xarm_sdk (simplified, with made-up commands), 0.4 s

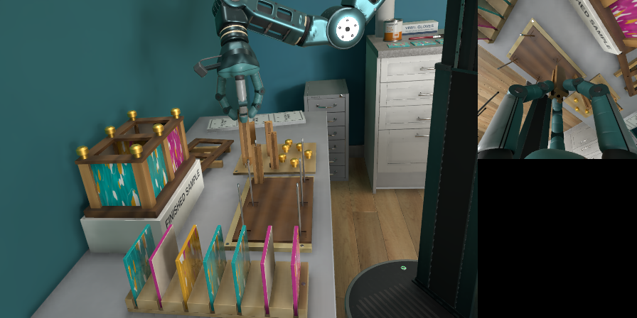R 564 -42 255, 0 0 -100, -29 -96 0, 21, tips 0 -15 152, 17 10 151, -19 11 152. Base. Camera 853 766 525, -29 -87 -40, -93 36 -11
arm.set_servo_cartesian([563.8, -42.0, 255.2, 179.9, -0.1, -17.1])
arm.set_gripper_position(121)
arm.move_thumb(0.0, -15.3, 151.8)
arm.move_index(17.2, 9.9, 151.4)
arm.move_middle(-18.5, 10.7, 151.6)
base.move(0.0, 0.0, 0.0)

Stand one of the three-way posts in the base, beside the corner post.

arm.set_servo_cartesian([564.4, -39.9, 250.5, 180.0, 1.0, -28.3])
arm.set_gripper_position(34)
arm.move_thumb(0.0, -13.3, 150.8)
arm.move_index(4.3, 8.0, 145.8)
arm.move_middle(-4.6, 6.8, 145.7)
base.move(0.1, 0.0, 0.0)
